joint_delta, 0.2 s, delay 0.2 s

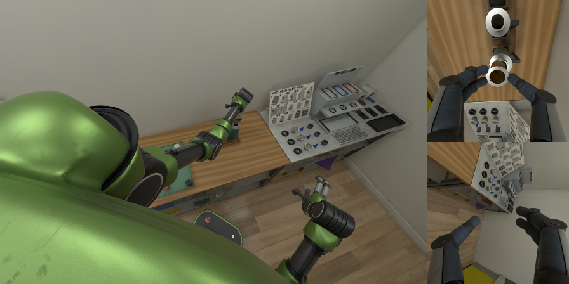R joints 5 -21 143 0 -100 1, 460 -255 382, 89 -9 -45, 45 -4 89, 62, tips 0 -40 146, 12 39 147, -12 39 147. L joints -2 39 59 -24 -69 -139, 740 238 275, -4 -2 -100, 80 60 -5, 33, tips 0 26 145, 12 -24 146, -12 -25 146. Torso joints 816. Base. Head 31 58. Camera 95 35 1008, 46 27 -85, 51 -86 0

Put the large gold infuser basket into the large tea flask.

R501499500501500499501t500500500i500500500m500500500 L495525434490539525485t500498499i500502499m500502499 B500500500 E500500
